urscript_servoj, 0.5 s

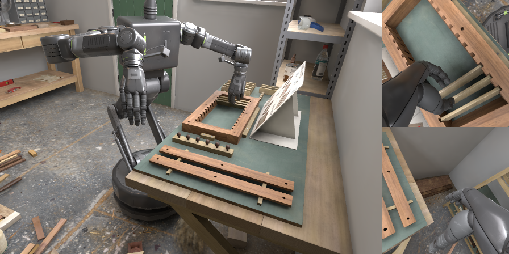R joints 97 54 -81 93 -121 83 -118, 592 -336 985, 0 0 -100, 91 -41 0, 96, tips 15 -12 123, 21 106 124, 4 106 125, -13 107 122, -28 104 102. L joints 66 53 -59 108 77 -97 -10, 411 268 858, -29 46 -84, -42 73 54, 29, tips 15 -24 124, 23 -69 125, 7 -68 125, -10 -41 66, -21 -39 59. Torso joints 240. Base. Camera 1270 -648 1333, -70 53 -47, 58 81 5
servoj([1.6962, 0.9445, -1.4208, 1.6172, -2.1106, 1.4408, -2.0577]) # right
rq_move(0) # right
set_thumb([0.015, -0.012, 0.123]) # right
set_index([0.021, 0.106, 0.124]) # right
set_middle([0.004, 0.106, 0.125]) # right
set_ring([-0.013, 0.107, 0.122]) # right
set_little([-0.028, 0.104, 0.102]) # right
servoj([1.1507, 0.9283, -1.0331, 1.8917, 1.3502, -1.7006, -0.1773]) # left
rq_move(177) # left
set_thumb([0.015, -0.024, 0.124]) # left
set_index([0.023, -0.069, 0.125]) # left
set_middle([0.007, -0.068, 0.125]) # left
set_ring([-0.010, -0.041, 0.066]) # left
set_little([-0.021, -0.039, 0.059]) # left
set_torso([0.240])
set_base([0.000, 0.000, 0.0000])

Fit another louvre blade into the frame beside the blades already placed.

servoj([1.6959, 0.9437, -1.4210, 1.6155, -2.1104, 1.4402, -2.0583]) # right
servoj([1.0280, 1.2685, -0.8921, 1.8098, 1.5352, -1.5031, -0.5589]) # left
rq_move(179) # left
set_thumb([0.015, -0.025, 0.125]) # left
set_little([-0.021, -0.039, 0.060]) # left
